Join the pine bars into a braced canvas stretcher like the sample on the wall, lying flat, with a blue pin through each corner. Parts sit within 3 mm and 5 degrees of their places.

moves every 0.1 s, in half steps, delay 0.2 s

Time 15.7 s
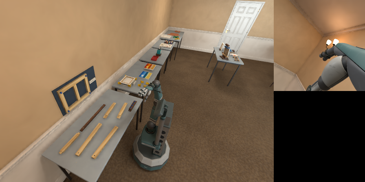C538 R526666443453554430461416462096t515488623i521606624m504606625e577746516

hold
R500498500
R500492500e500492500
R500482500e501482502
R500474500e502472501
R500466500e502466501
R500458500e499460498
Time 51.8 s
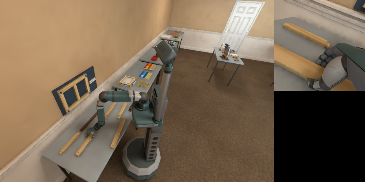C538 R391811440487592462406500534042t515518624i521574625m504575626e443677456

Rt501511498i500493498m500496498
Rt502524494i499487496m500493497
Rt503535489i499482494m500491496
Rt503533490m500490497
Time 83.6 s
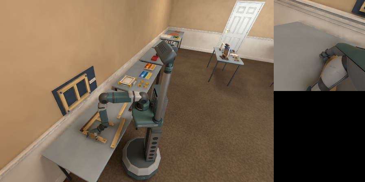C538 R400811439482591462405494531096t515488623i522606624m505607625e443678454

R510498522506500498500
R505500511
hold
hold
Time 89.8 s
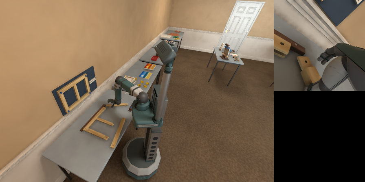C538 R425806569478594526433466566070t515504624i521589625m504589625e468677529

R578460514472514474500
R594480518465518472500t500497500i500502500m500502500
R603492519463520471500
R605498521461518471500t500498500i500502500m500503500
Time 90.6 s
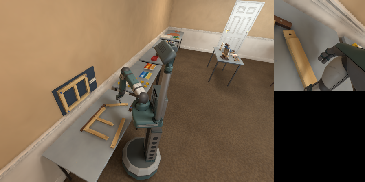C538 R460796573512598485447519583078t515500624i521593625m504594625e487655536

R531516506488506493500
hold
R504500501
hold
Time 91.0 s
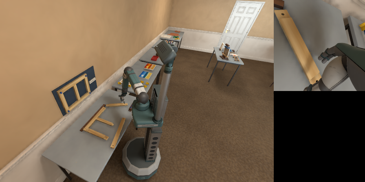C538 R469799574518594471455534582080t515499624i521594625m504594625e491658539

hold
hold
R500516500
R500532500
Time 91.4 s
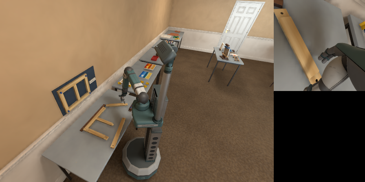C538 R470799574518594471455534582080t515499624i521594625m504594625e491658540

R500540500
R499536498t500499500i500501500m500501500
R504522478
R507506459500498500500t500497500i500503500m500503500
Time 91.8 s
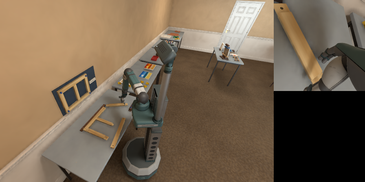C538 R470807574518594470455535582080t515499624i521595625m504595625e490664541

R509498442500496500500t500497500m500503500
R508498431500494500500t500496500i500504500m500504500
R505498428500492500500m500503500
R500498434500492500500t500497500i500503500m500504500
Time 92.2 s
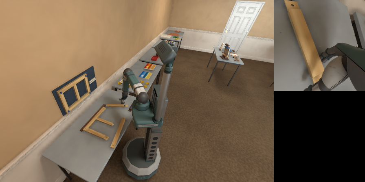C538 R472807563518594471453534581088t515495624i521599625m504598625e488662540

R496498441500492500500
R496500454500492500500
R492500477504486499500
R488500501508478498500t500499500
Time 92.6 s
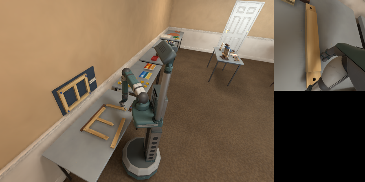C538 R472807551520594473448534578095t515492624i521602625m504602625e484660537

R487500514512472497500
R486500516513468496500i500501500m500501500
R484500519515466496500
R484502519515466496500
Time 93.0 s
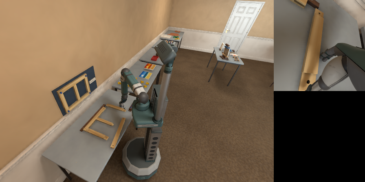C538 R470807552525595482436530571096t515491624i521602625m504602625e483660536

R484502519517466495500
R484500519517466495500t500499500m500501500
R484500519517466495500
R484500519519466495500i500501500m500501500
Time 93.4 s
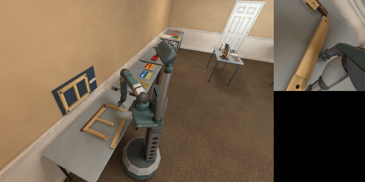C538 R466807558531595503419524554096t515491624i521603625m504603625e481662535

R483502519522468496500m500501500
R476506519523472500500t501498500i500502500m500502500
R462510521525480508500
R450514522528490517500t500498499i500502499m500502500
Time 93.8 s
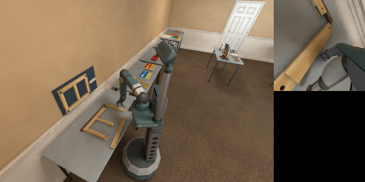C538 R462808563530592525409520537096t515490624i521603625m504604625e479665535

R447516519527496524500t500499500
R449516512521500523500
R459510488505504519500
R470502465491508513500
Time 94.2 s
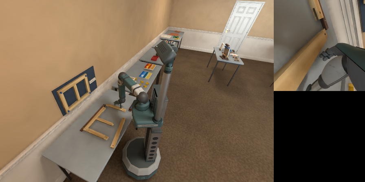C538 R451811567516589542406500535096t515488623i521605624m504606625e475674534

R477498453484508509500
R478498450485506506500
R479500448487502506500
R479500448488502503500
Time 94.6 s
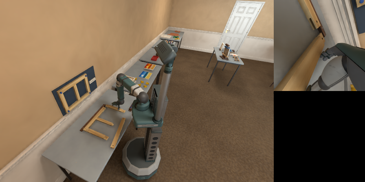C538 R446811559511593534408496540096t515488623i521605624m504606625e470673530

R480500451488500503500
R482500457490500503500
R485500467493500504500
R490500478
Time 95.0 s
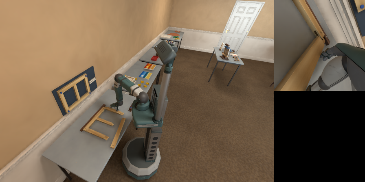C538 R442811548509596526409497540096t515488623i521605624m504606625e466672526

R494500487
R498500494498500501500
hold
hold
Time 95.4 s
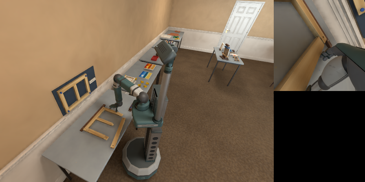C538 R440811545507597525409497540096t515488623i521605624m504606625e464672524

R501476504
R504452505501498496500t500502501i500499501m500499500
R508440485502482483500
R514444461504462468500t500503501i500497501m500496500
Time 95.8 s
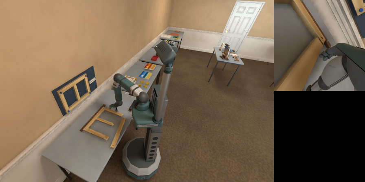C538 R441806546508597525408498540096t515488623i521605624m504606625e465667524

R518464443505444457500
R521486434503434451500t500504501i500496501m500496500
R523498432501430452500t500506501i500496501m501500500
R523502433500428456500t500504500i500496500m500496500
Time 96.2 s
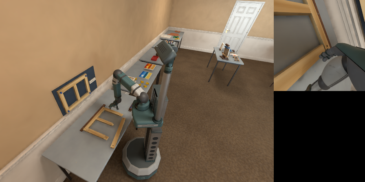C538 R445798536524591534403524505095t515492624i521602625m504602625e465654516

R523502433499426459500t500506501i500495501m500497500
R523502433498426461500t500502500i501498500m500496500
R523502433494426462500t500503500i500499500m500499500
R526502435492424465500t500511501i500494501m500497500
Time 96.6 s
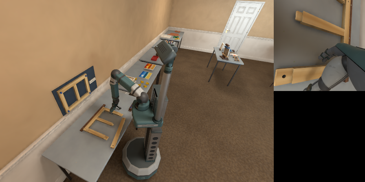C538 R450798522528582549425551458084t515498625i521596626m504598625e461651508

R526500435491424467500t500501499i500498499m500496500
R526500437489424468500t500500499m500495500
R525500439487424468500t500498499i500500499m500496500
R525500441483424469500t500504500i500498500m500498500
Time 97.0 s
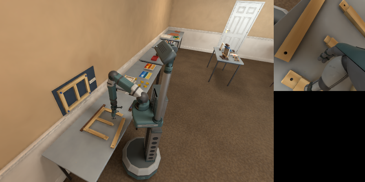C538 R455798511520580557467560428075t516503625i521592626m504595625e457651502

R526500443482424472500t500514500i500491501m500495500
R526500445480424472500t500504500i500495500m500495500
R527498447478424473500i500499500m500499500
R527498447476426471500t500505500i500497500m500497500
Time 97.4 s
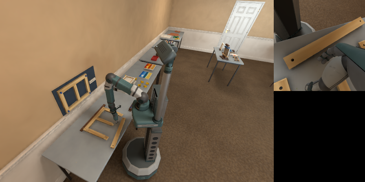C538 R461798496503585553531550419062t516511625i521587626m504589625e452652489

R525498447474426472500t499500500i500498500m500496500
R523500448472426473500t500504500i500497500m500497500
R521502449469428471500t500499500i500497500m500496500
R522508450469432471500t500505500m500498500
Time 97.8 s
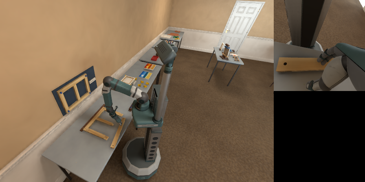C538 R466798484496593536578525443059t515511625i521585626m504585625e449655478

R516520460473446476500t500500499m500497500
R512530474481464484500t500505500i500497500
R505522488490482492500t500498500i500499500
R501508498
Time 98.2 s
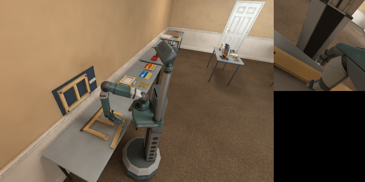C538 R469802474502599517597502477053t515514624i521582626m504582625e445662469

hold
hold
R499518498502502499500
R500538494504502499500t500505500i500495500m500495500
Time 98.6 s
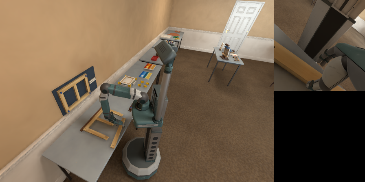C538 R470803474503599515598500479054t515512624i521581626m504582625e445664468

R500542494
R501532498i500494500m500495500
R502518499t500504500i500494500m500495500
Rt500504500i500494500m500495500
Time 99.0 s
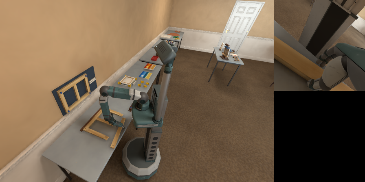C538 R470811473504598517598500479045t515516625i521576626m505577625e443671467

Rt500504500i500493500m500495500
Rt500499500i500498500m500495500
Rt500506499i500494499m500498499
Rt501520496i500487496m500496498
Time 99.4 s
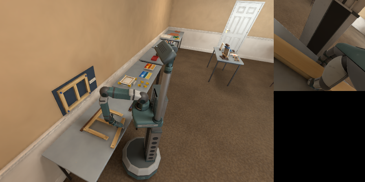C538 R470811473503598517598500479039t515517625i521571626m505571626e443672467

Rt503532491i500481494m500492497
Rt503534490i499479493m500490497
R500494500t503534490i499477493m500489497
R500468500
R500438500t504534489
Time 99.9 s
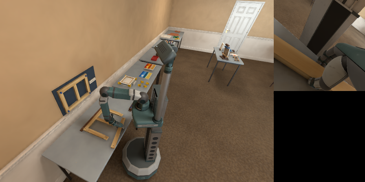C538 R470811473503598517598500479036t515520624i521570625m504571625e443672467

R498412499508508506500
R495402495516518512500
R490424492526530518500
R490458492529542523500
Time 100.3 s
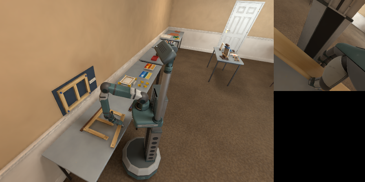C538 R469795473500597523596506473036t515520624i522570626m504571626e448654465

R485484492530548527500
R483496492526550528500
R484502494524552529500
R486502495520554528500
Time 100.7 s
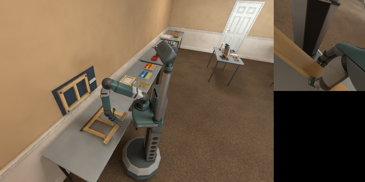C538 R466789471493590544579532448036t515520624i522570626m504571626e452646461

R484502496518556526500
R484500496514558527500
R485500498511558526500
R483500498509558526500
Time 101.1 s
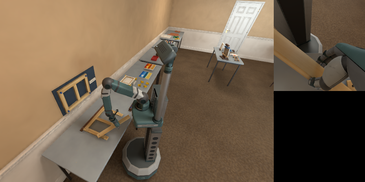C538 R463789470498582558544553428036t515520624i522570626m504571626e454644460

R483500498507558525500
R483498498504560524500
R483498498503560524500
R485498498499560525500
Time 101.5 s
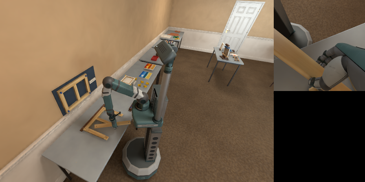C538 R460789470508579561506561421036t515520624i522570626m504571626e454643461

R485498498496558524500
R485498498496558524500
R485498498492560523500t505533489
R485498500490560524500
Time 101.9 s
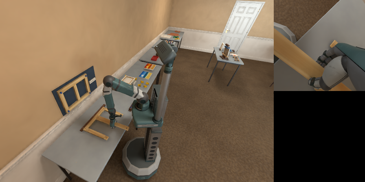C538 R457789469520583553457556429036t515520624i522570626m504571626e455641464

R487498499490558524500
R488498501487558522500
R488498501485558523500
R488498503484558523500
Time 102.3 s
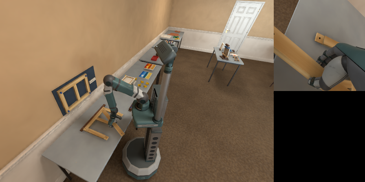C538 R454789468526590535422541452036t516520624i522570626m504571626e455641466

R488498503482556524500
R488498503480556524500
R490498503477556523500
R491500505475554523500
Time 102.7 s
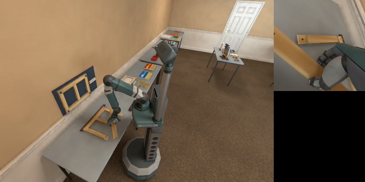C538 R451789467520597512403521486036t516520624i522571626m504571626e453644469

R497506505473552524500
R507516504471550524500
R528534503475542521500
R547550504482532517500
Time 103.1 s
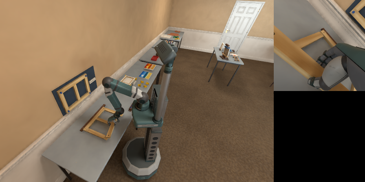C538 R450790467503599488402505522036t516520624i522571626m504571626e448654472

R557558503488520509500
R557558503495510504500
R538556502
R517554502
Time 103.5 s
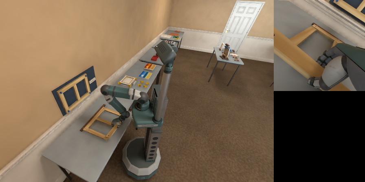C538 R460802467492597478407500537036t517520624i522571626m504571626e442679475

R504544501
R500532500500500500500
hold
R500502500
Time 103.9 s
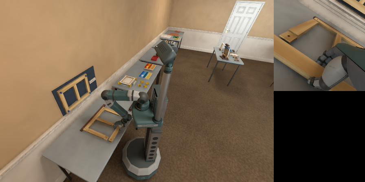C538 R463811467491597479407500537035t517520624i522571626m504571625e442690475

hold
R500498500
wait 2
R492500500504494499500t502533489m500489496
R484500500510488497500
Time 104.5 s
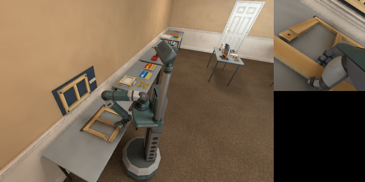C538 R463811467492597479407500537035t517520624i522570626m504571625e442690475

R478500502510488497500
R476500504506492498500
R479500508504496499500
R484500511
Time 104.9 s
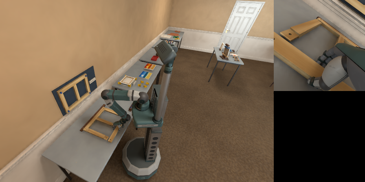C538 R459812468494598484405500531035t517520624i522570626m504570625e442686475

R485500514500504500500
R485500514498508501500
R481500514496508501500t501533489
R477500513498506501500
